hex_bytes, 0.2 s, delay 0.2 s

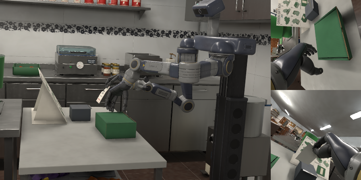R -137 337 2171, -82 51 -26, -48 -86 -16, 0, tips 16 45 122, 21 54 126, 6 55 125, -12 46 119, -27 50 110. L -67 394 1852, -8 92 -39, 74 -20 -64, 66, tips 15 -6 125, 21 -87 126, 4 -87 125, -13 -89 121, -27 -90 109. Base. Camera 544, 1 16 99, 100 -5 0

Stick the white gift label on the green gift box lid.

A287E180B8058187F0FFF800800800800800800800800800800800800800800800800800800800800800510800800800800800800800800800800800800800800800800800800
